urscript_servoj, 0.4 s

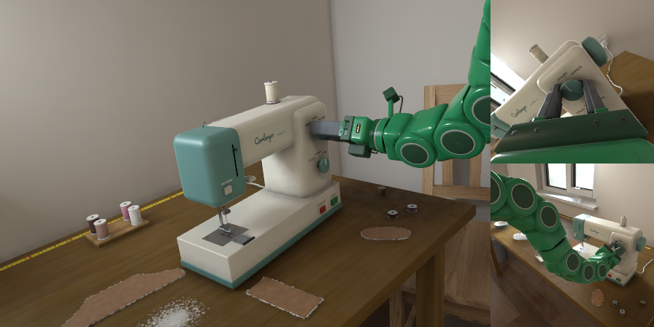R joints -25 16 -18 28 2 -26 -128, 689 556 955, 62 79 1, 68 -53 -50, 41. Camera -184 637 1192, 94 10 -32, 6 -99 -14
servoj([-0.4410, 0.2868, -0.3065, 0.4894, 0.0291, -0.4469, -2.2408])
rq_move(143)

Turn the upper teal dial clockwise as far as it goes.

servoj([-0.4791, 0.2909, -0.2388, 0.4922, -0.0398, -0.4503, -2.0561])
rq_move(164)
